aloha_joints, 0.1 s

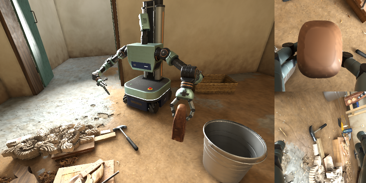R joints -20 61 111 125 -58 -66, 390 -236 258, 19 90 -40, 43 29 86, 126, tips 0 -75 146, 12 74 147, -12 74 147. L joints 27 61 89 57 -86 97, 572 567 372, 49 7 -87, 15 -99 0, 52, tips 0 33 145, 12 -35 146, -12 -36 146. Torso joints 26. Camera 1156 739 805, -71 -55 -44, -59 80 -5
[0.466, 1.068, 1.552, 0.996, -1.505, 1.690, 0.41, 0.000, 0.033, 0.145, 0.012, -0.035, 0.146, -0.012, -0.036, 0.146, -0.357, 1.073, 1.929, 2.188, -1.021, -1.158, 1.00, 0.000, -0.075, 0.146, 0.012, 0.074, 0.147, -0.012, 0.074, 0.147, 0.026]

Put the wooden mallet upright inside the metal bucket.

[0.474, 1.142, 1.564, 0.987, -1.531, 1.837, 0.29, 0.000, 0.004, 0.135, 0.012, -0.012, 0.141, -0.012, -0.013, 0.141, -0.357, 1.072, 1.928, 2.188, -1.021, -1.159, 1.00, 0.000, -0.075, 0.146, 0.012, 0.074, 0.147, -0.012, 0.074, 0.147, 0.026]
